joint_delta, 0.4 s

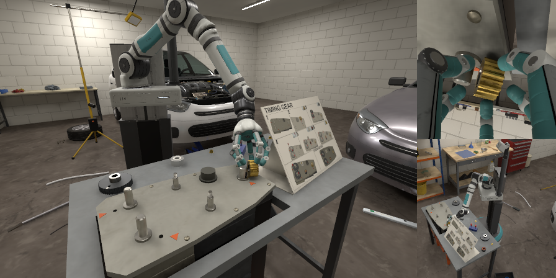R joints -52 52 94 -74 35 69, 568 426 93, 64 -7 -77, 54 75 38, 55, tips 0 -36 147, 34 -11 147, 21 29 147, -21 28 147, -34 -11 147. Torso joints 745. Base. Camera 1139 197 385, -93 14 -33, 16 99 -2

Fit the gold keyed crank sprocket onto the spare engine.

R500500500500500500486t500509500i492503500m496494500r502496499l508503500 B500500500
